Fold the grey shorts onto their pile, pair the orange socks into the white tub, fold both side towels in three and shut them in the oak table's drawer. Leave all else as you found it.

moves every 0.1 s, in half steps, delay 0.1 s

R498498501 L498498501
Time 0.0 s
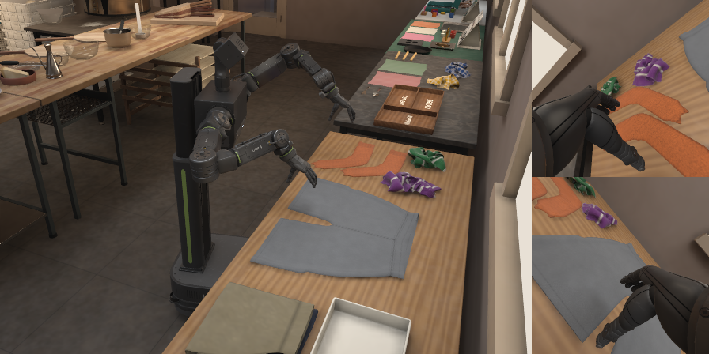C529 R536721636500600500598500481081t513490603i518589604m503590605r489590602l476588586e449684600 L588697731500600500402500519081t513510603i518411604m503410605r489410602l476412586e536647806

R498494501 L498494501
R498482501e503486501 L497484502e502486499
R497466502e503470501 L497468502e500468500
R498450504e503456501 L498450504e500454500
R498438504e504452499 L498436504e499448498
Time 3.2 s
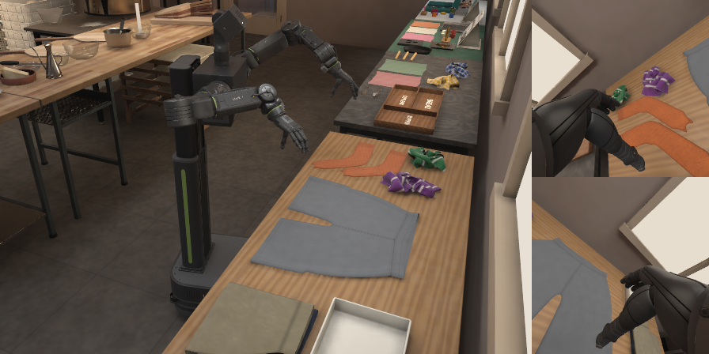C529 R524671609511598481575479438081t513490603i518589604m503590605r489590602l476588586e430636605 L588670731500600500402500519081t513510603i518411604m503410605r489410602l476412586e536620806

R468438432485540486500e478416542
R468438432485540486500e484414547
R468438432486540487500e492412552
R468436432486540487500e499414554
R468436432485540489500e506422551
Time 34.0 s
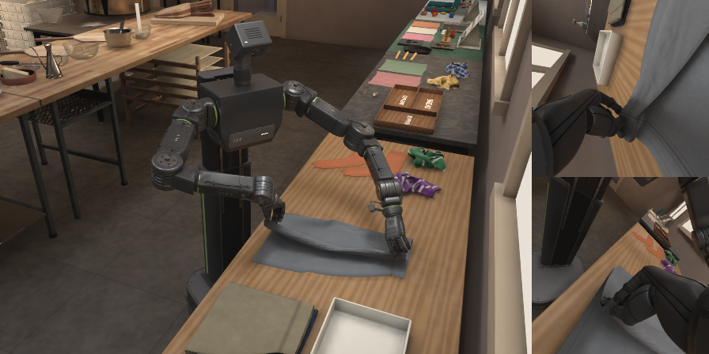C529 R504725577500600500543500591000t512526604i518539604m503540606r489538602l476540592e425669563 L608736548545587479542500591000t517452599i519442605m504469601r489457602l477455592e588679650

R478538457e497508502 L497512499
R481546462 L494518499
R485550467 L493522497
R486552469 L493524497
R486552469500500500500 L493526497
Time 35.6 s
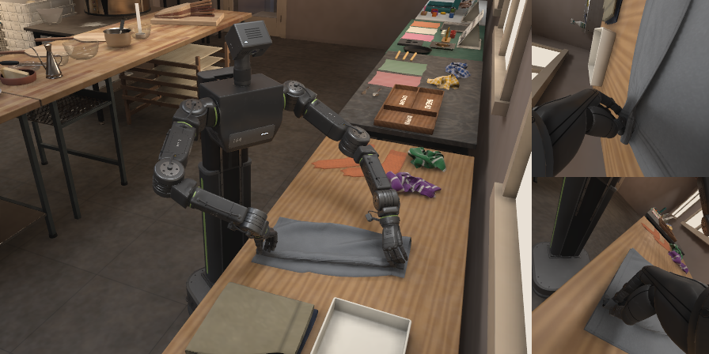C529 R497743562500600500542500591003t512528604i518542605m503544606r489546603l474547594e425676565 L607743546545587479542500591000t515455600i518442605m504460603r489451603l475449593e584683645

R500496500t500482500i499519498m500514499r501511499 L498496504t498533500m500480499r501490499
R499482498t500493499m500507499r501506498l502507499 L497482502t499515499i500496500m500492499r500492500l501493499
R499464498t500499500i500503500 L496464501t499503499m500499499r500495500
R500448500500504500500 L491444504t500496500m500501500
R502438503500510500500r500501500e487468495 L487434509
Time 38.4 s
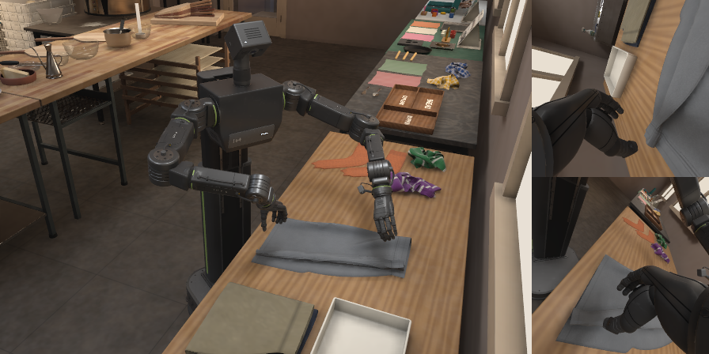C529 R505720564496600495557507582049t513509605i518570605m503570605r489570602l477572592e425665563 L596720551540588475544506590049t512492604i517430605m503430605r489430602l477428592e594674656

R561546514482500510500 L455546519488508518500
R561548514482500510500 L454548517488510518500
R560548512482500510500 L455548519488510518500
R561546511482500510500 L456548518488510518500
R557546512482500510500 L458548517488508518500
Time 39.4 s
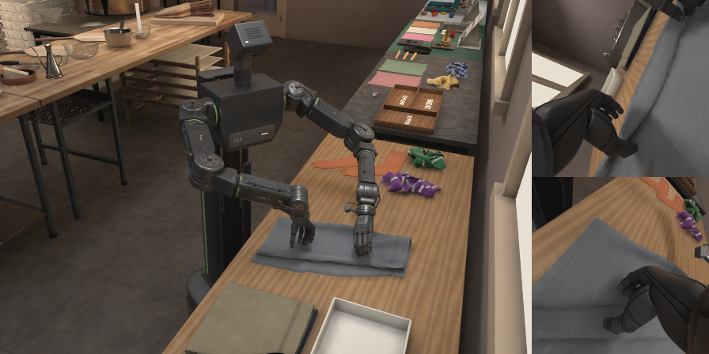C529 R527742567481595475554531578049t513509605i518570605m503570605r489570602l477572592e454670565 L581742556517589459549529582049t512492604i517430605m503430605r489430602l477428592e592688664

L497504502
hold
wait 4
R497498499 L496498501
hold
hold
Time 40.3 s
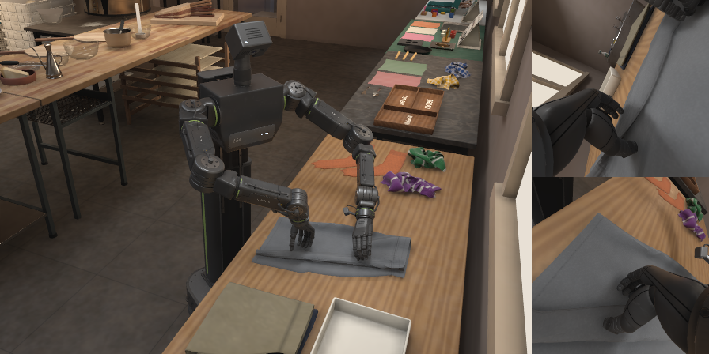C529 R526744567482595475554531578049t513509605i518570605m503570605r489570602l477572592e454672565 L580744556517589459549528582049t512492604i517430605m503430605r489430602l477428592e591689663

hold
R493500493501500497500 L493498493498502501500
R490502485 L490500485
R486502476 L486498476
R484500473 L485498474
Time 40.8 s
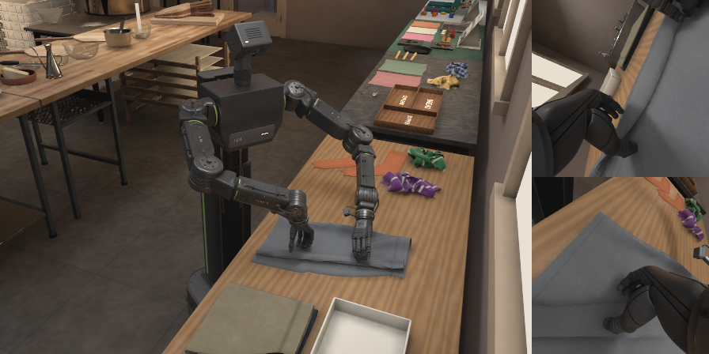C529 R526744565483595475554531578049t513509605i518570605m503570605r489570602l477572592e453672565 L579744554516589458550529582049t512492604i517430605m503430605r489430602l477428592e591689662

R482498471 L484498473t500499500
R484498473 L485498474500500500500
R485498471 L485498474e485496467
R485500471 L485498474
R485500471 L485498474
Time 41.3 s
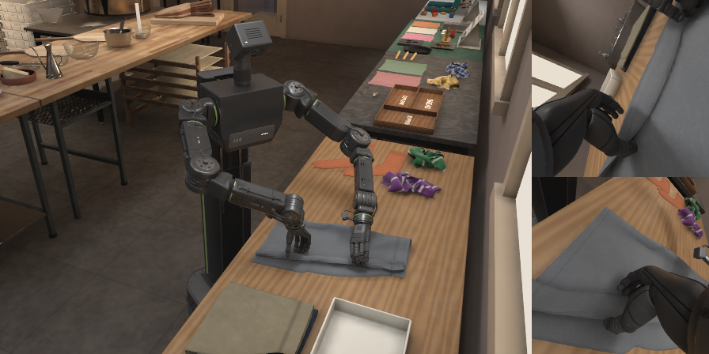C529 R522744559483595475555530578049t513509605i518570605m503570605r489570602l477572592e451672564 L577744548516589458550529582049t512492604i517430605m503430605r489430602l477428592e587689656

R484500473 L482498474t501499500
R482498471 L482498474
R484498473 L483498475
R489498481 L489496484
hold
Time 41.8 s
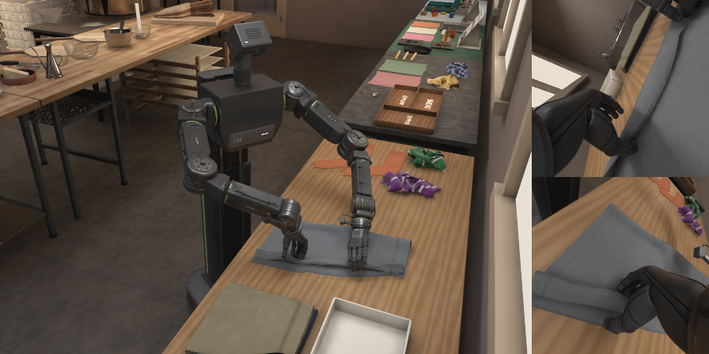C529 R519744553483595475555530578049t513509605i518570605m503570605r489570602l477572592e449673564 L574744542516590458550529582049t513492604i517430605m503430605r489430602l477428592e584689650

hold
hold
hold
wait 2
L499500503
hold
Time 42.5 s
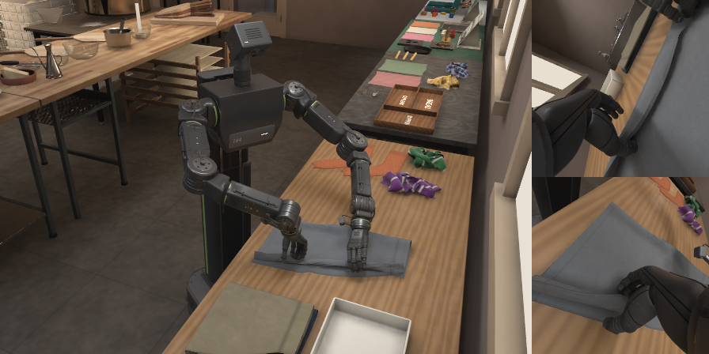C529 R519744552483595475555530578049t513509605i518570605m503570605r489570602l477572592e449673564 L573744541516589458550529582048t513491604i517430605m503430605r489430602l477428592e583689648

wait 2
Lt499500501
L497498502
R494498492 L493496493
R490498482498502501500 L488496482t499500500
R487498475 L482496474
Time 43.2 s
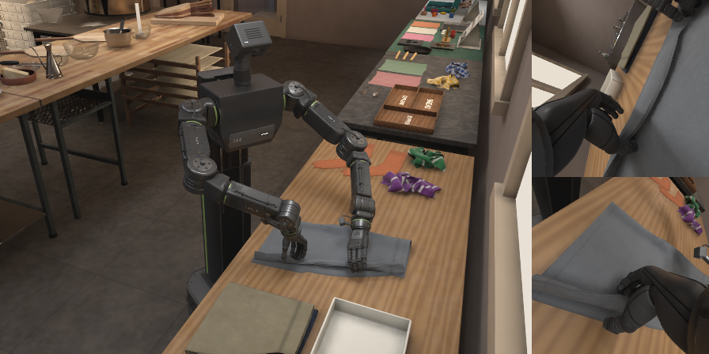C529 R519744551483595475554530578049t513509605i518570605m503570605r489570602l477572592e449673564 L573744540516589458550529582048t512491605i517430605m503430605r489430602l477428592e582689648

R486498473 L481496472t500500499
R484496470 L480494468
R482494466 L480492468
R481492465e504494499 L481492465
R482492464e507492500 L481492465
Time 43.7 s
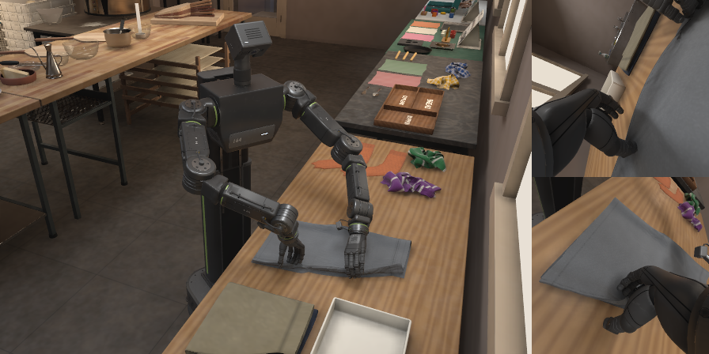C529 R516744545482595475555531578049t513509605i518570605m503570605r489570602l477572592e448673564 L570744533516589458550529582048t512491604i517430605m503430605r489430602l477428592e576689641

R481492462 L481492465
R481492465 L481490465
R482482471 L484480473
R487470477 L485468479
R490460482 L489460484
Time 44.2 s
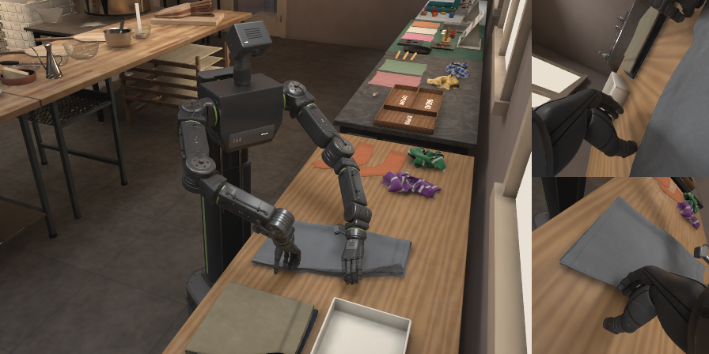C529 R512741536482595475555531578049t513509605i518570605m503570605r489570602l477572592e448671564 L566742525516590458550529582049t512491604i517430605m503430605r489430602l477428592e567688633

R491458487500500500500e499476496 L489458488502498499500
R490456492505506497500e495470493 L495454496505492497500
R487456499509514492500e480472492 L496454505511486495500
R485454503512520489500 L501452512514482495500e527446496
R485456506514522488500 L501454516515480494500
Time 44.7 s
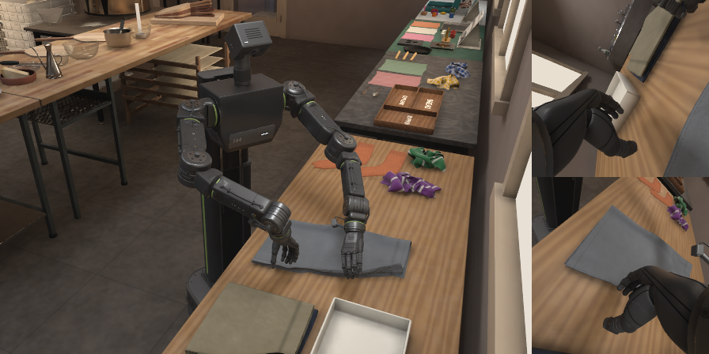C529 R510732533484596478560527576049t513509605i518570605m503570605r489570602l477572592e445665562 L565733522520591463546525585048t512491604i517430605m503430605r489430602l477428592e568682630

R485456506514522488500 L504454517515480494500
R486456507515522487500 L503454515515478494500
R486456507514522488500 L505454514517478496500
R485458506514520488500 L505456514515480494500
R489470505509514492500 L502470511512486496500
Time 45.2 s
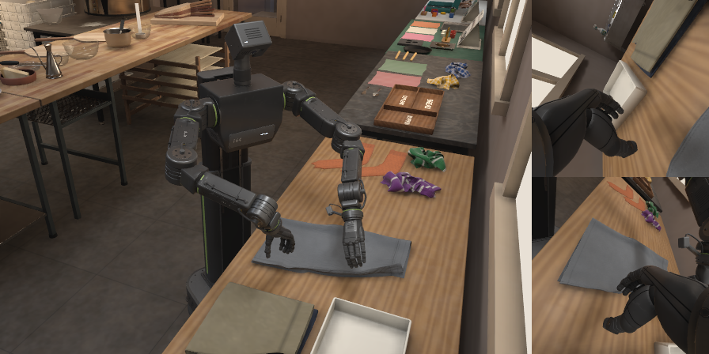C529 R507723535491599491573513567049t513509605i518570605m503570605r489570602l477572592e436663561 L566723525528593478533512594048t512491604i517430605m503430605r489430602l477428592e572672630

L500484507
hold
hold
hold
hold
